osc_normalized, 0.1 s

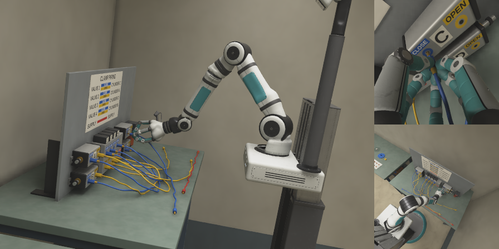R 685 -177 124, 90 -1 -43, -43 13 -89, 4, tips 0 -20 142, 11 -5 146, 5 2 142, -4 4 143, -11 -3 145. Base. Camera 285 1620 565, 9 -98 -19, -98 -12 15

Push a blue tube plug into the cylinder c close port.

[0.014, -0.004, -0.005, 0.000, 0.000, 0.000, 0.69, 0.000, 0.000, 0.000, 0.000, 0.000, 0.000, 0.000, 0.000, 0.000, 0.000, 0.000, 0.000, 0.000, 0.000, 0.000, 0.000, 0.000, 0.000]
